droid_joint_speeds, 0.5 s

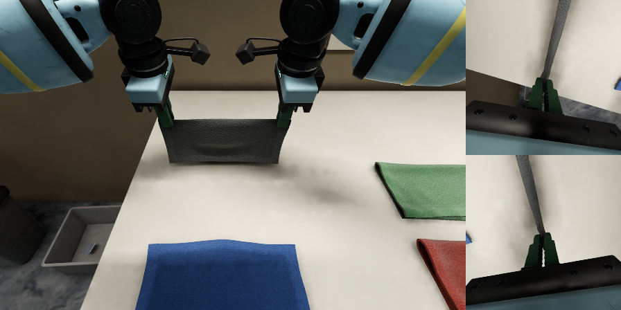R joints 135 24 -90 87 92 -91 -28, 589 -102 946, 18 0 -98, 98 0 18, 6. L joints 132 29 -86 89 89 -93 -30, 590 135 946, 18 0 -98, -98 1 -18, 6. Torso joints 316. Base. Head 0 46. Camera 223 0 1218, 70 0 -72, 0 -100 0

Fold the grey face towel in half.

[-0.05, 0.12, -0.03, 0.35, -0.15, 0.10, 0.23, 0.93, -0.06, 0.12, -0.02, 0.34, -0.13, 0.09, 0.22, 0.94, 0.000, 0.000, 0.000, 0.000, 0.00, 0.00]
